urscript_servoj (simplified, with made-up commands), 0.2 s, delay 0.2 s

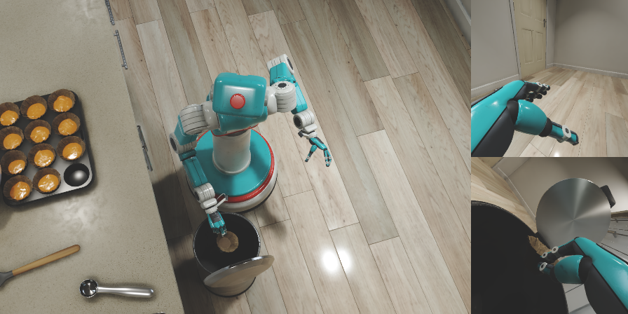R joints 1 12 -9 92 -1 -5 10, 370 -139 376, 49 7 -87, 86 13 50, 0, tips 11 27 82, 16 34 83, 5 34 82, -6 28 37, -14 27 34. L joints -44 13 21 128 44 4 45, 249 250 500, 76 -41 -51, -56 -81 -18, 63, tips 10 8 81, 14 -69 82, 3 -70 83, -8 -70 80, -19 -69 68. Torso joints 9. Camera 1009 -286 2429, -41 12 -91, 28 96 0
right: servoj([0.0167, 0.2169, -0.1487, 1.6064, -0.0096, -0.0836, 0.1733])
right: rq_move(255)
right: set_thumb([0.011, 0.027, 0.082])
right: set_index([0.016, 0.034, 0.083])
right: set_middle([0.005, 0.034, 0.082])
right: set_ring([-0.006, 0.028, 0.037])
right: set_little([-0.014, 0.027, 0.034])
left: servoj([-0.7676, 0.2268, 0.3752, 2.2396, 0.7700, 0.0639, 0.7779])
left: rq_move(0)
left: set_thumb([0.010, 0.008, 0.081])
left: set_index([0.014, -0.069, 0.082])
left: set_middle([0.003, -0.070, 0.083])
left: set_ring([-0.008, -0.070, 0.080])
left: set_little([-0.019, -0.069, 0.068])
set_torso([0.009])

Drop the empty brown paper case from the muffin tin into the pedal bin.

right: servoj([0.0171, 0.2165, -0.1488, 1.6040, -0.0093, -0.0821, 0.1727])
right: rq_move(87)
right: set_thumb([0.010, -0.001, 0.083])
right: set_index([0.016, 0.065, 0.084])
right: set_middle([0.005, 0.063, 0.085])
right: set_ring([-0.008, 0.039, 0.075])
right: set_little([-0.013, 0.027, 0.059])
left: servoj([-0.7668, 0.2272, 0.3741, 2.2378, 0.7698, 0.0648, 0.7775])
